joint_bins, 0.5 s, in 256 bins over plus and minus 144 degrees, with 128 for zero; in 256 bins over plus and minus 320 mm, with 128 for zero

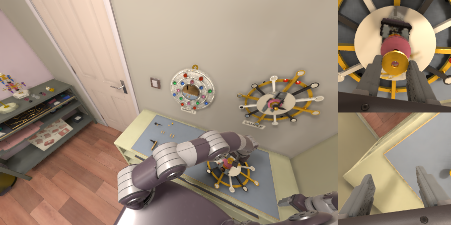R joints 50 25 27 103 0 24 -24, 291 -465 914, 0 0 -100, 44 90 0, 67. L joints -47 55 23 46 -3 52 22, 447 -208 898, 7 -3 -100, 44 90 1, 40. Torso joints 734. Base. Camera 16 30 1613, 64 29 -71, 41 -91 0

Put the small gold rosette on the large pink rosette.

128 128 128 128 128 128 128 181 128 130 128 127 128 126 128 82 128 128 128 128
